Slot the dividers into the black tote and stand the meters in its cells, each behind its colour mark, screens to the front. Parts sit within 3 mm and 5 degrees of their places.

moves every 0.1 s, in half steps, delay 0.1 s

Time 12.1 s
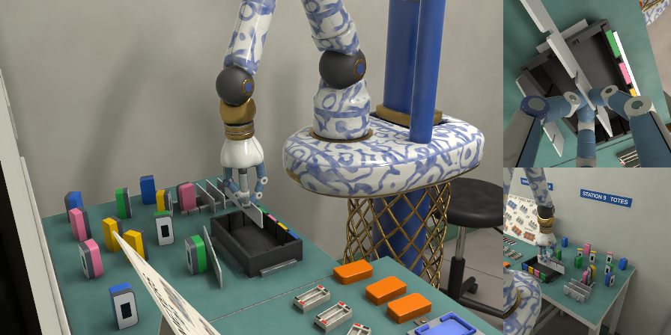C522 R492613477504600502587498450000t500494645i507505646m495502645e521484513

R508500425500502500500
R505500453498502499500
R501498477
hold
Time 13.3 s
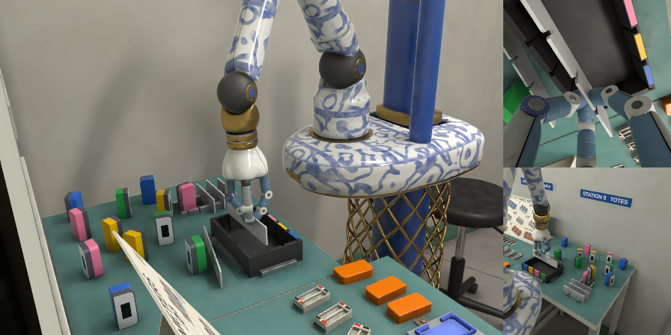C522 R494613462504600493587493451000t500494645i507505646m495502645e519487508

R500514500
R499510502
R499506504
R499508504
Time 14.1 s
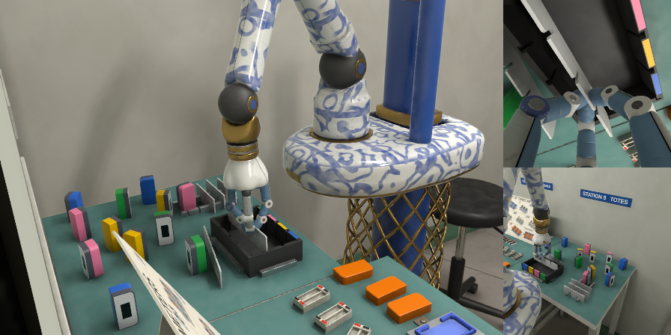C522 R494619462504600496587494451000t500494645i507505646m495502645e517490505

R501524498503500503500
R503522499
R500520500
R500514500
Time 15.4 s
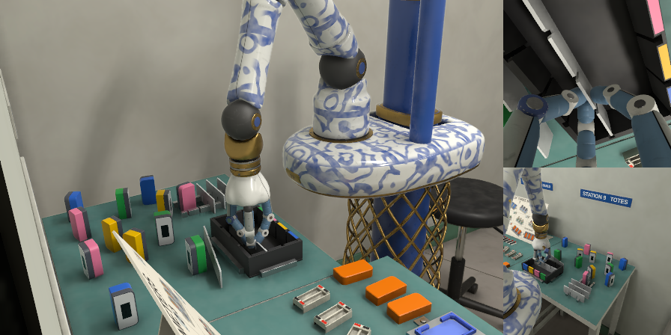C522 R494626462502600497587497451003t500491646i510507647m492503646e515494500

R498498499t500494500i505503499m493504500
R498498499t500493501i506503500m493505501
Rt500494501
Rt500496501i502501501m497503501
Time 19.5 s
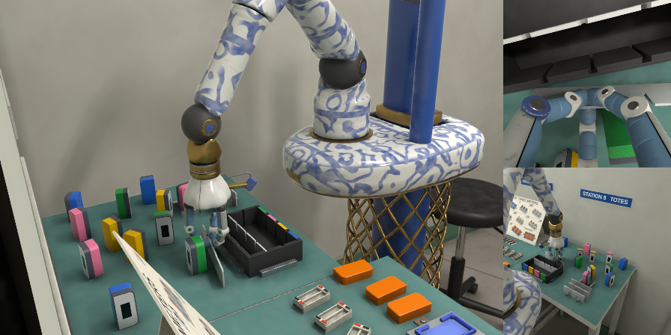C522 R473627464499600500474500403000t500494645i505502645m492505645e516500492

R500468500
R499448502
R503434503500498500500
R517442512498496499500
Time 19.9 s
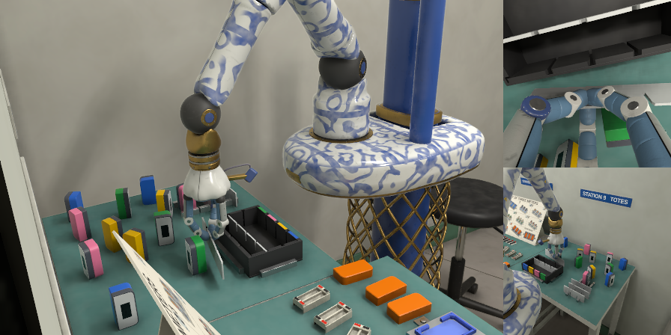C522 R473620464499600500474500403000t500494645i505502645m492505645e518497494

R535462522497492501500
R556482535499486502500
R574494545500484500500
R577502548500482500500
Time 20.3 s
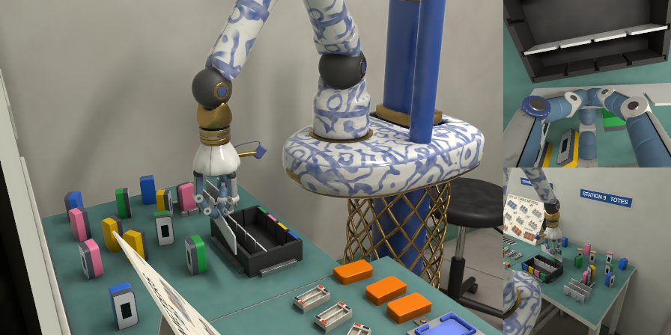C522 R480611468498600499480498402000t500494645i505502645m492505645e525488502

R571506546498484499500
R554508534498488499500
R533508521500492500500
R514506509
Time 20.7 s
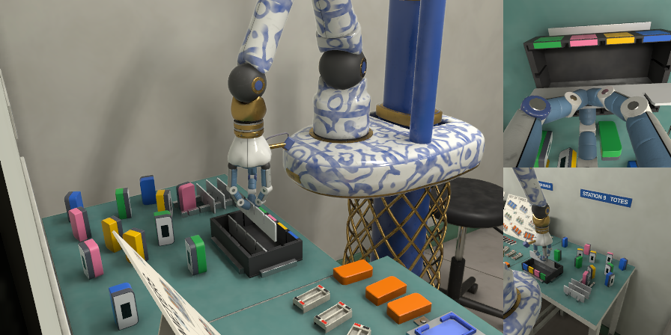C522 R495612478498600497492497400000t500494645i505502645m492505645e531482509

hold
hold
R500500500
hold
R500502500506500500500
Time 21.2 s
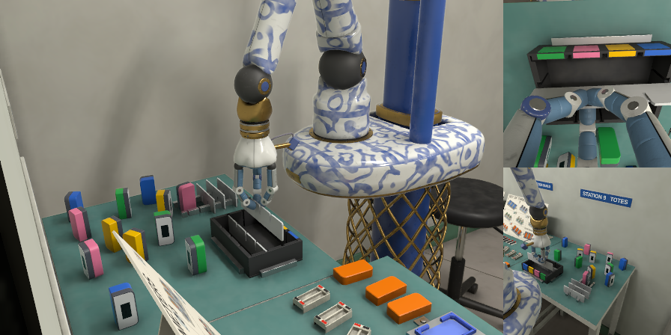C522 R497613479498600497493497400000t500494645i505502645m492505645e531482510

R501506498510500501500
R501512498e509510473
R500514500e502508480
R501510498e499506489
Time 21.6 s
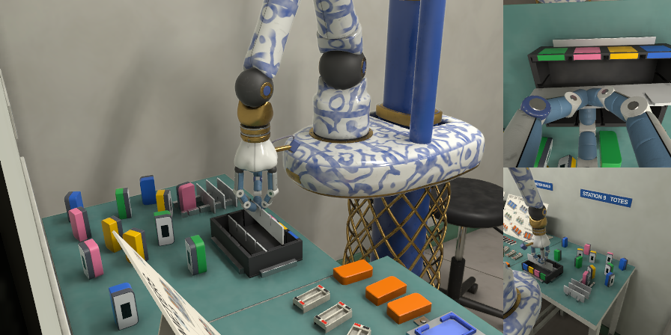C522 R497615479498600502493502400000t500494645i505502645m492505645e532483506

R501506496e499504496
R501506496e495504496
R500512500498502499500
R499520502496502499500
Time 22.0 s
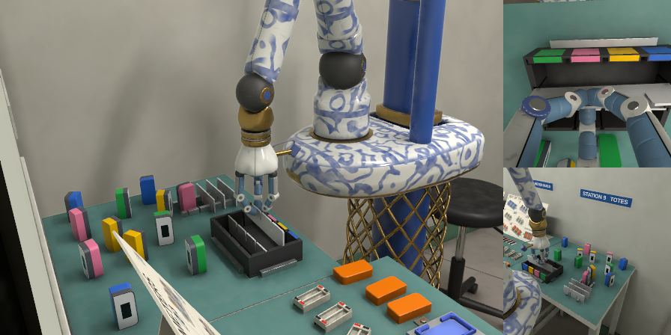C522 R497617478498600502493502400000t500494645i505502645m492505645e532484504

R499524504494500498500
R499524504494500498500
R499522504495500496500
R500522500
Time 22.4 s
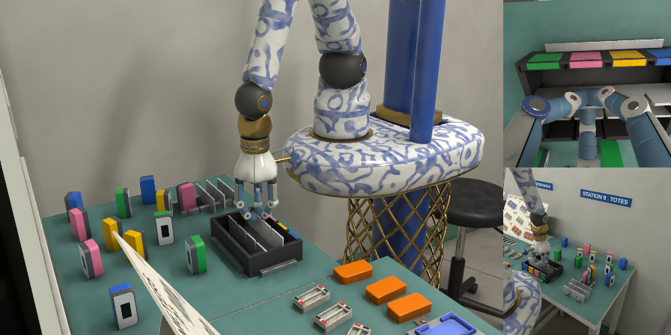C522 R497622479499600498492498400000t500494645i505502645m492505645e527486503

R500520500
R500514500
R500508500
hold
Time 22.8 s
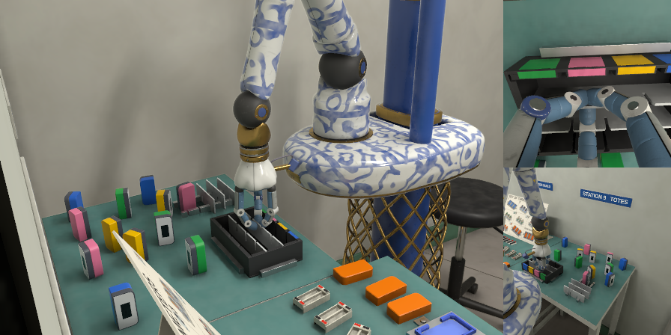C522 R497626479500600497492497400000t500494645i505502645m492505645e523489502

hold
Rt500523484i470483473m530482474
Rt500508495i489494493m511493493
Rt500499500i501500500m499500500
Rt500499500i501501500
R500500500t500499500i501501500m499501500
R502498501t500498499i501501499m499501499
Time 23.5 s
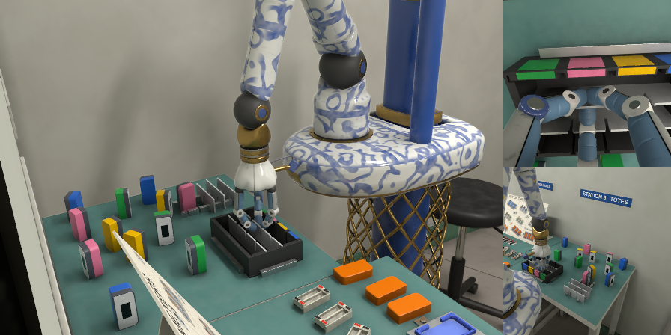C522 R497626479500600497492497400002t500492645i507503646m490506646e523489502

R502496501t500494500i505504500m496502500
R502496501t500492500i507505500m494503500
Rt500493501m494503500
Rm497501501
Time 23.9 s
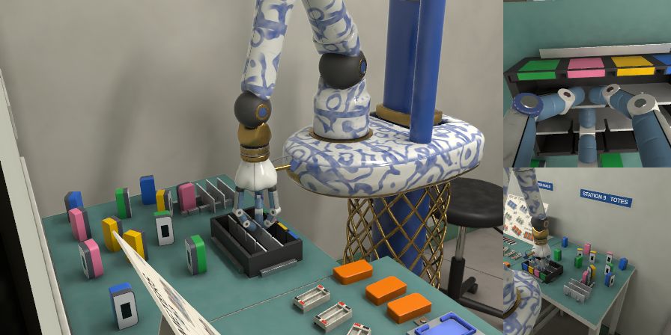C522 R498626479500600497492497400011t500487645i511506646m487508646e523489502

Rt500498501m500500501
Ri501501501
R499496502
R499484504
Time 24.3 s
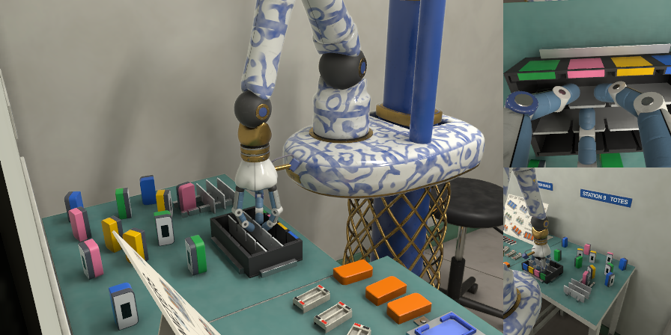C522 R498625479500600497492497400019t500482646i515509646m484509647e523489502

R497470510500504500500
R491464527500516500500
R480466548502528501500t500499500i501500500m499500500
R471478575503540499500
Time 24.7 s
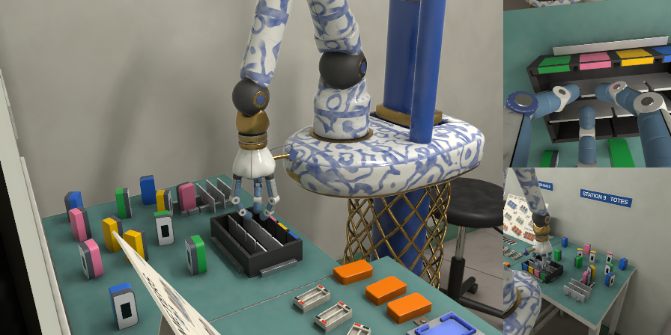C522 R496619483500600497484497401020t500482646i515509647m485509647e526485506

R464492591503550499500
R459500598503556499500
R461500601503556499500
R461500601502556501500
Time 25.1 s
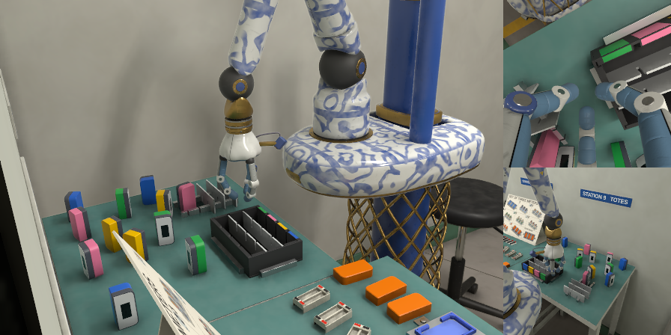C522 R488617503500600498449498414021t500481647i516509647m484509647e524482515

R461502599502554501500
R461506593504552501500e471508518
R466510586504548501500e468512513
R475516563502536501500e465514510
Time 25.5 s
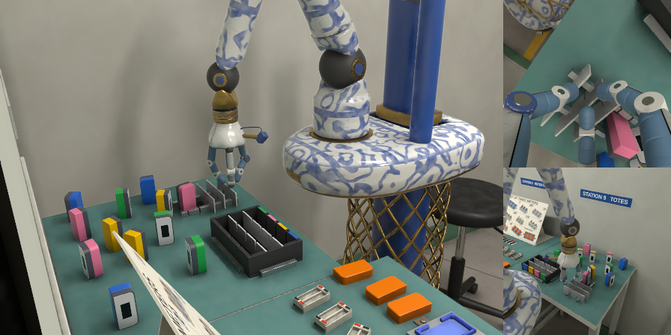C522 R479619526499600500417499444021t500481647i516509647m484509647e516483523

R485522539502522501500e468516506
R492516518
hold
R500498500500500500500
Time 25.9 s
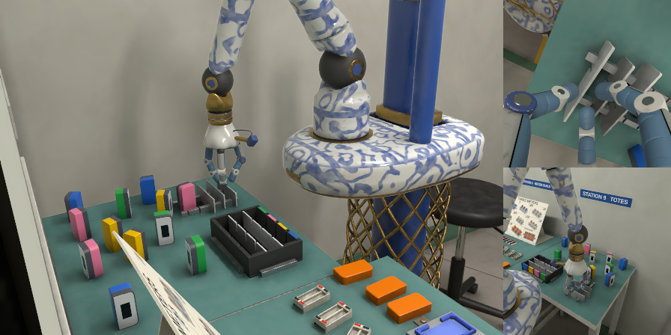C522 R477622531499600500412500453021t500481647i516509647m484509647e511485524

hold
hold
R501510498
R501520498t500503500i497498500m503498500
R500522500t500505500i495497500m505497500
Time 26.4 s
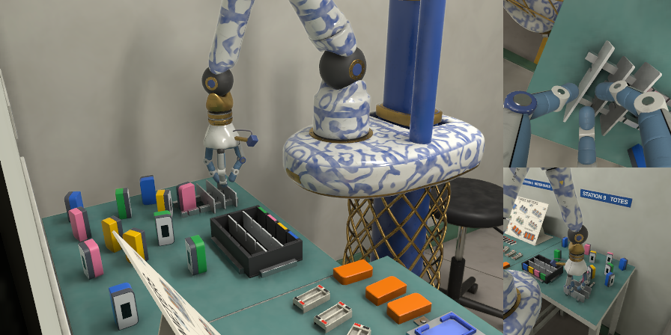C522 R477622531499600500412500453021t500481647i516509647m484509647e511486524

R500518500m505497500
R500512500t500505500i495497499m506497499
R500506500t500505500i495497499m506497499
Rt500505500i495498500m505497500
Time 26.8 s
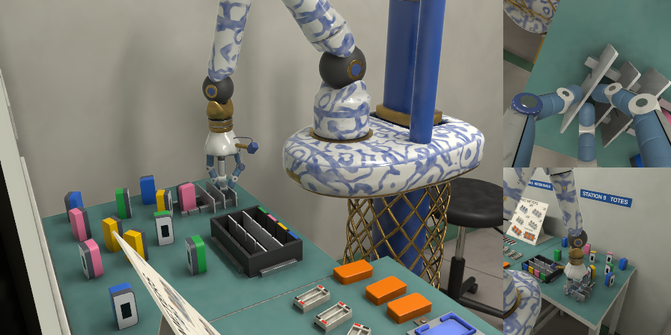C522 R477626531499600500412500453010t500486647i512506647m489506647e507488524

Rt500500499i496498500m505497500
Rt500499500i495497500m499500500
Rt500503499i498498499m502498498
Rt500517492i484490489m517490488
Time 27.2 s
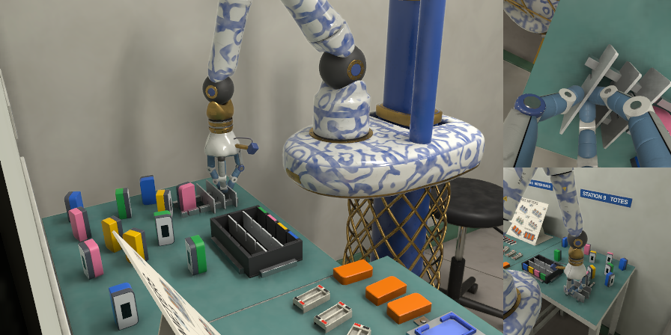C522 R477627531499600500412500453004t500487647i507505647m492505648e506488524

Rt500528482i471483472m532482472
Rt500534474i463478458m538478459
R500500500t500532475i464478460
R500498500i465479461m536478461
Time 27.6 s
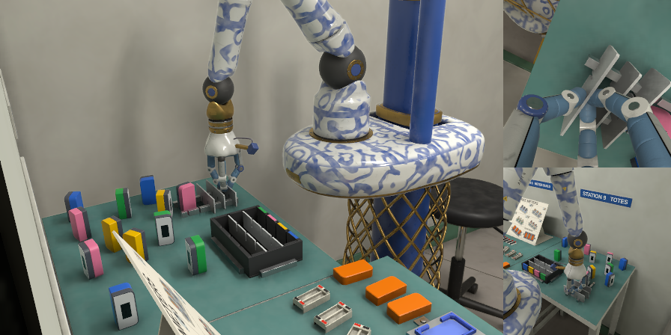C522 R477627531499600500412500453000t500491646i505504645m495504645e506488524

R500482500t500531476
R500462500
R500444500
R501436498500498500500
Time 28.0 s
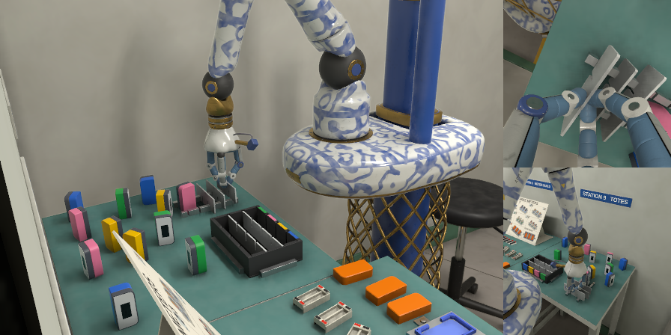C522 R477623531499600500412499453000t500492645i505504645m495504645e510486524

R504454487500488500500
R509478471500474500500
R514494444501450498500
R520498418501428498500
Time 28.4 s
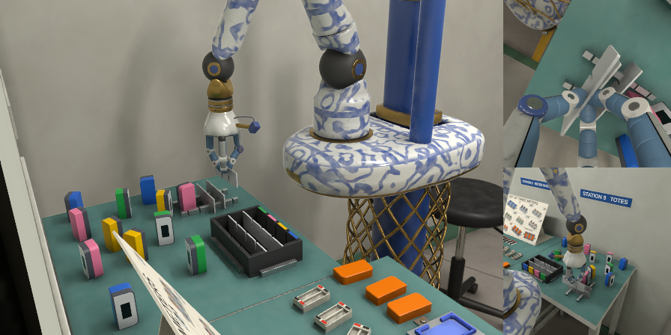C522 R478613528499600500417499445000t500492645i505504645m495504645e521480525

R526500401500414500500
R528500395500408500500
R529500394498406499500
R530500396498406499500e510506470
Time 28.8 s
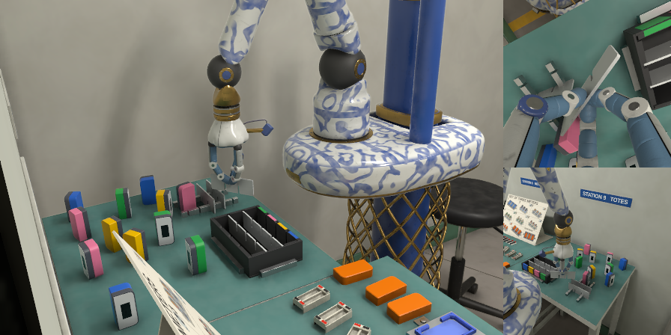C522 R483613508499600501463500407000t500492645i505504645m495504645e524480520

R527498399498410499500
R525498405498416499500
R519500430498438499500
R512500458498462499500
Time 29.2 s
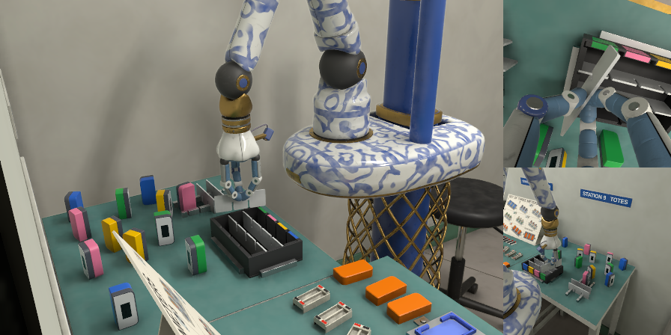C522 R489613486499600500530500405000t500492645i505504645m495504645e525482513

R506500481500482500500
R502500494
R500500500498500499500
hold
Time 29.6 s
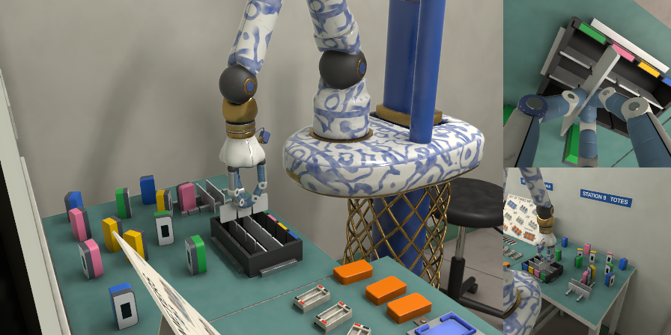C522 R491613480500600500547501412000t500492645i505504645m495504645e525483511

hold
R497504501502500492500
R496508501504500487500
R496512501
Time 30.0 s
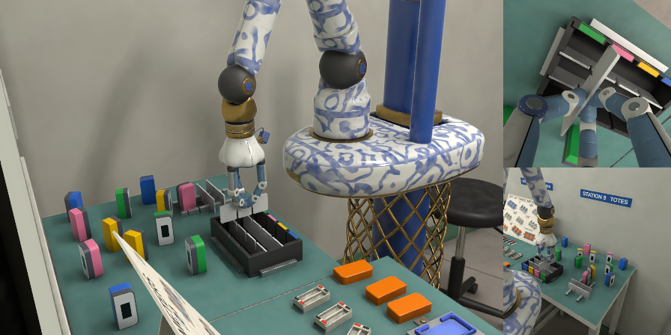C522 R491613480502600500547499412000t500492645i505504645m495504645e524484511

R500514500499500496500
R500510500
R494504498500500500500
R497506497499500502500
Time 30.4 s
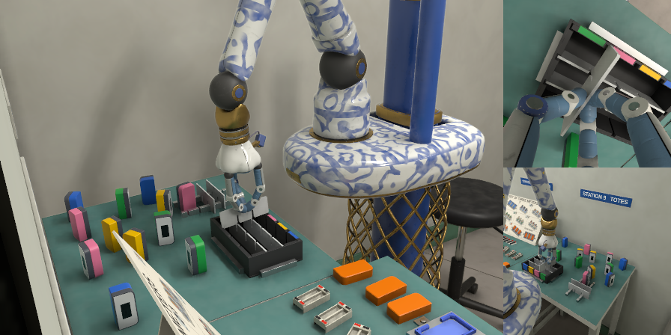C522 R490616480507600501547498412000t500492645i505504645m495504645e520486510

R500512500499500504500
R504520501498500508500
R504524501495500509500
R503524503496500507500
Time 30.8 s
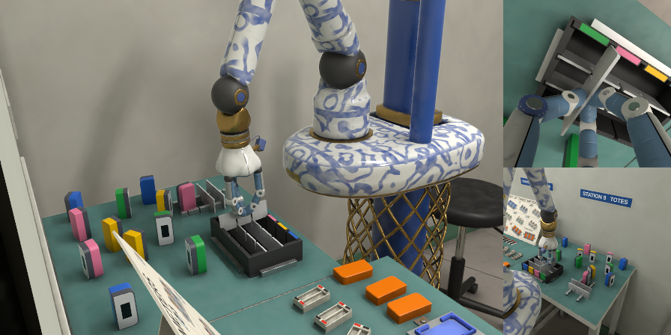C522 R490618480504600500547498412000t500492645i505504645m495504645e520487508

R503520503
R502512501499500502500
hold
hold
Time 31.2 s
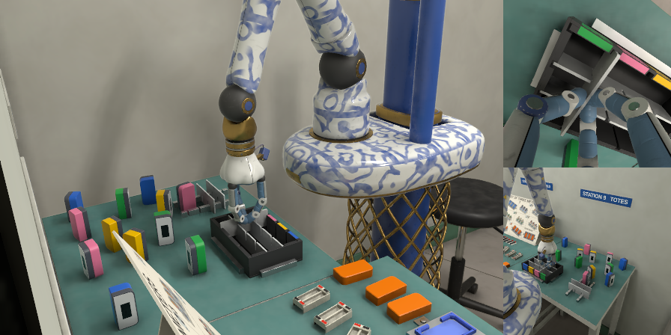C522 R490623480500600498547498412000t500492645i505504645m495504645e519488507

hold
Rt500517490i479487484m521487484
Rt500501500i499500500m501500500
Rt500499500i501500500m499500500
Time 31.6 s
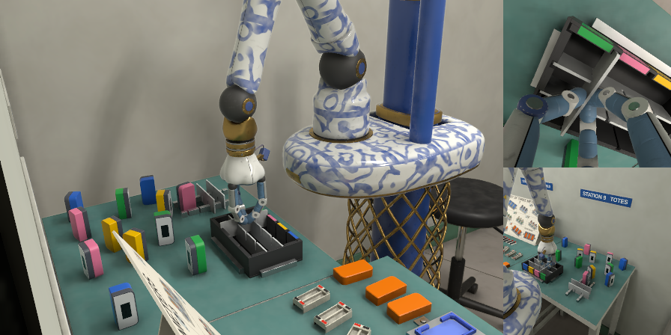C522 R490623480500600498547498412000t500491646i505504646m495504646e519488507

Rt500499499i501501499m499500499
R501498498t500499499i501500499m499500499
R501494498t500498499i502501499m498501499
R501494498t500493500i507503500m493503500
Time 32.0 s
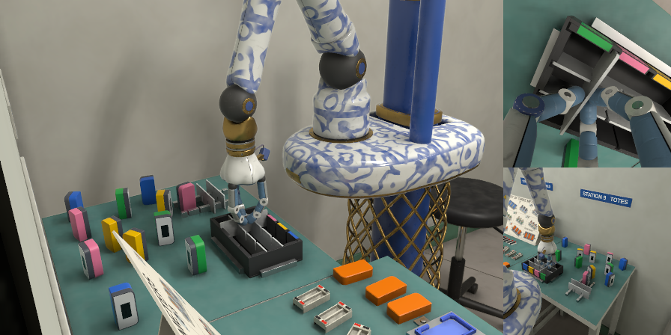C522 R490623480500600498547498412004t500488646i507506646m493506646e519488507

R503494499t500491500
Rt500495501i506502501m494503501
Rt500499501i504501501
Rm498501501
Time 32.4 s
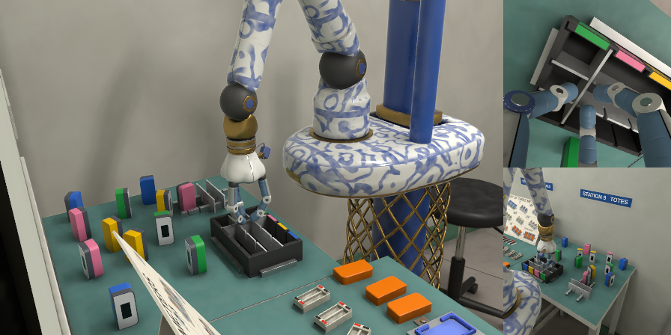C522 R491622480500600498547498412018t500481646i514508646m486509646e520487507

hold
R499498502
R494488513500496500500m499500500
R486480529500490500500
R475480557500484500500
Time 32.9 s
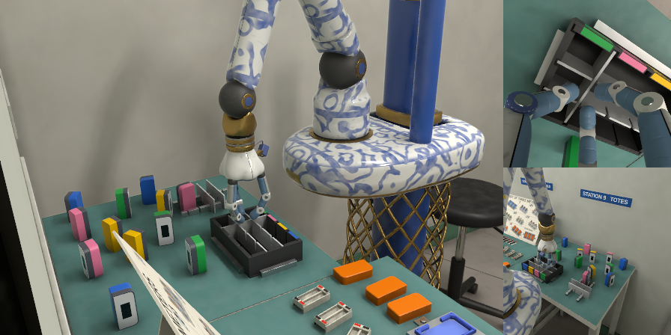C522 R490620482500600498549498413020t500482647i515509646m485509647e520487508

R467486582502476501500t500499500i501501500m499500500
R461494594502472501500
R457498600502470501500
R456500601502468501500e477496551
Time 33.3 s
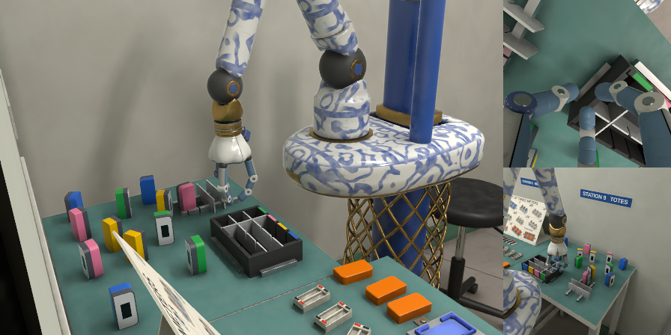C522 R482618499500600499564499423021t500481647i516509646m484509647e517484519

R456500601502468501500e479500550
R458504596501470503500e475504551
R463508589501472503500
R472516567502480501500
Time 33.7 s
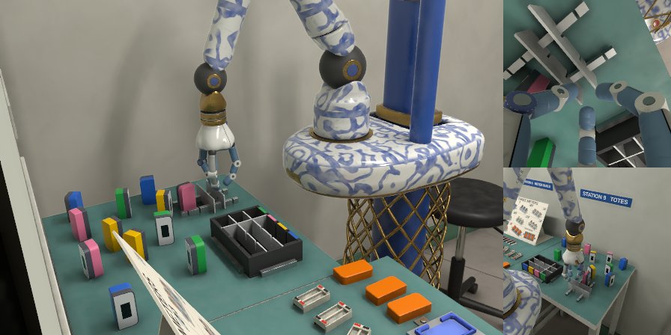C522 R473618521499600499580500440022t500481647i516509646m484509647e511484531

R483522541502488501500
R492514518502494501500
hold
R500500500
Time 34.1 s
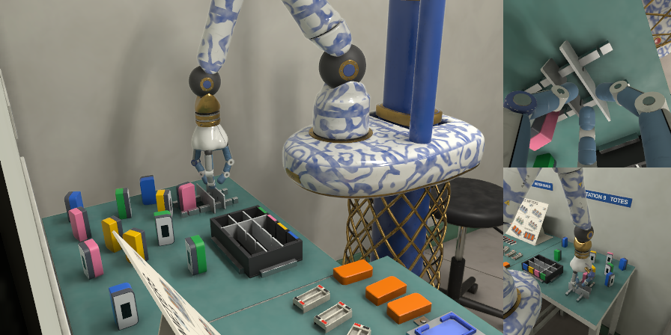C522 R470621529500600500585500447022t500481647i516509647m484509647e506486537

hold
R500502500
R500510500
R500520500t500503500i498499500m502499500
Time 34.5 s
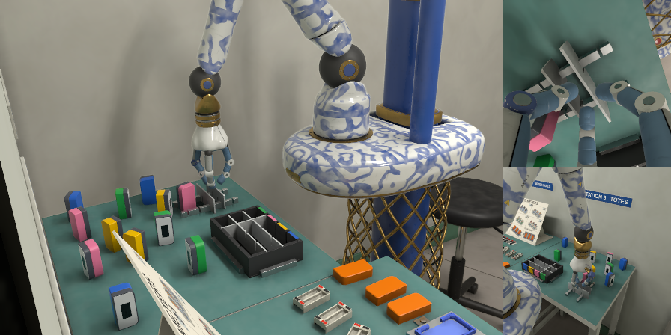C522 R470622529499600500585501447022t500481647i516509647m484509647e506486537

R500522500t500506500i496498500m504498500
R500518500
R500512500t500506500i496497500m505497500
Rt500506500i496497500m505497500
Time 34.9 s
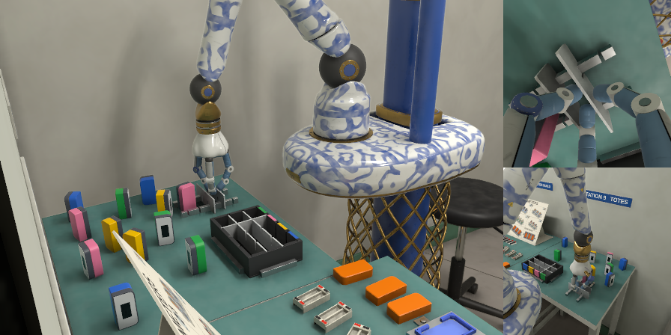C522 R470626529500600500585500447013t500486647i513508647m487508647e502489536

R500502500t500505500i496497500m505497500
Rt500506500i495498500m505497500
Rt500501500i499500500m505497500
Rt500502499i498499499m504498499
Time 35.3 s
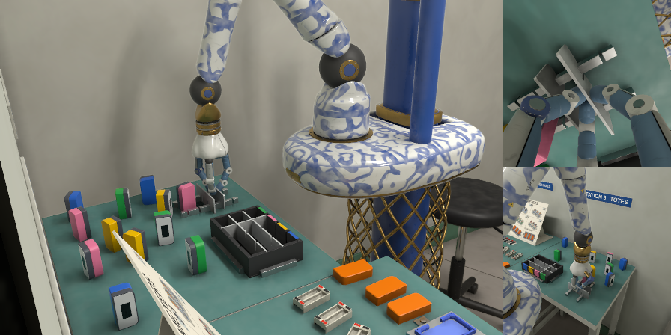C522 R470627529499600500585501447004t500491648i510506648m492504648e501489536

Rt500514491i482489488m517491488
Rt500526482i468481473m529484473
Rt500533473i461477458m537479459
Rt500532475i462478460
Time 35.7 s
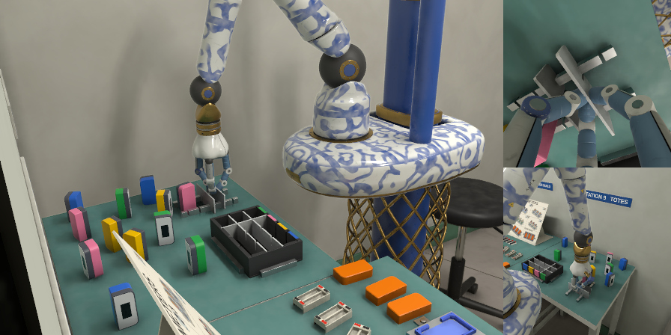C522 R470627529499600500585501447000t500494646i509505646m495503646e501489536

R500496500m535480461
R500482500i463478461
R500466500t500530476
R500446500
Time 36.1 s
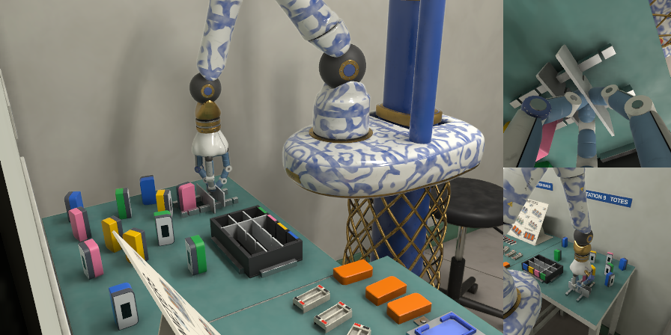C522 R470624529499600500585501447000t500494645i508505646m495503645e503488536

R501436498
R505452491500506500500
R509474480500516500500
R519490454501536498500
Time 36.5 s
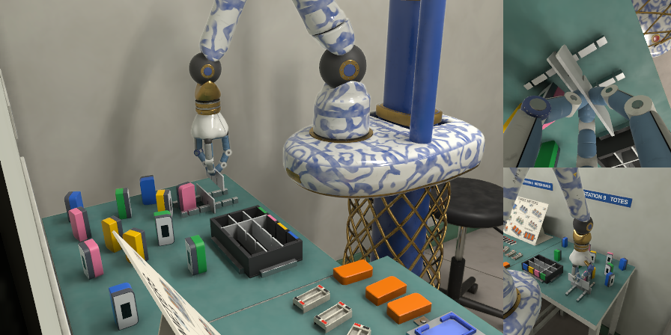C522 R470613528499600500583501444000t500494645i508505646m495502645e512482538

R531498430501556498500
R539500412501570498500
R542500404499578497500
R543500400499580497500e529502438
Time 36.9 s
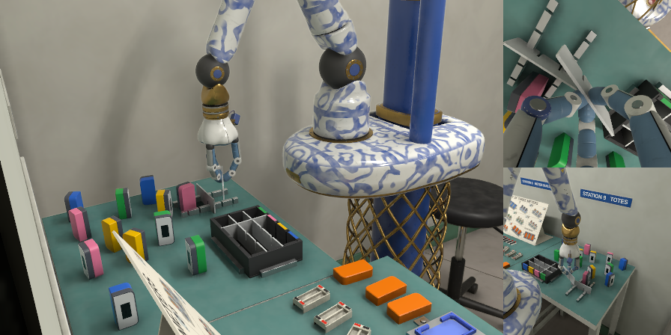C522 R477613512500600501551501414000t500494645i508505646m495502645e517481529

R545500401499582497500
R546500399498582499500
R543500400498580499500
R542500404496576499500
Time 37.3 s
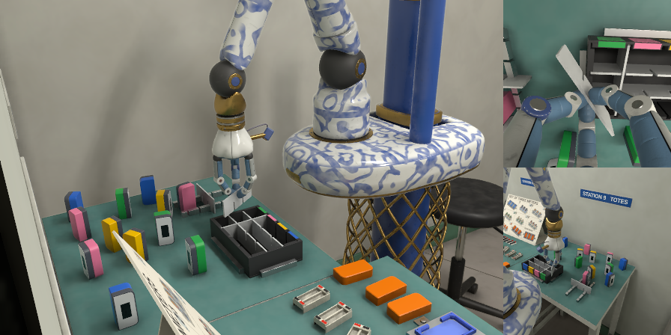C522 R487613490501600499493499400000t500494645i508505646m495502645e523482516

R539500414496570499500
R529500436498552499500
R517500461498534499500
R508500482498516499500
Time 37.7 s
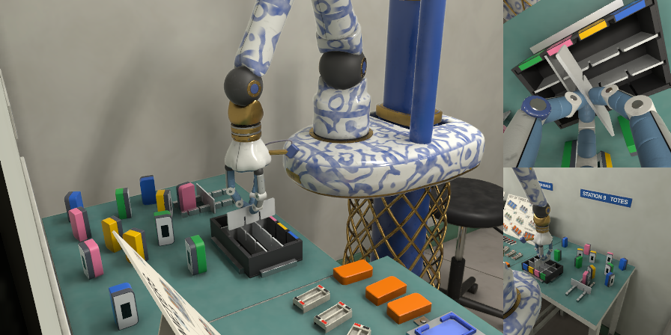C522 R494613473500600498450499413000t500494645i508505646m495502645e530484506

hold
hold
hold
R497500501504498495500
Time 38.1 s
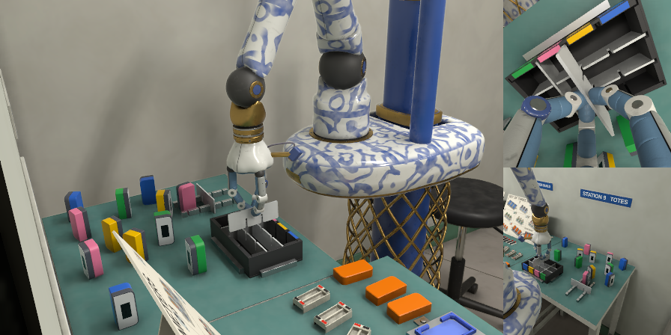C522 R495613472501600497446498416000t500494645i508505646m495502645e531484505

R497502501507498492500
R498504499506498494500
R500506500
R500510500
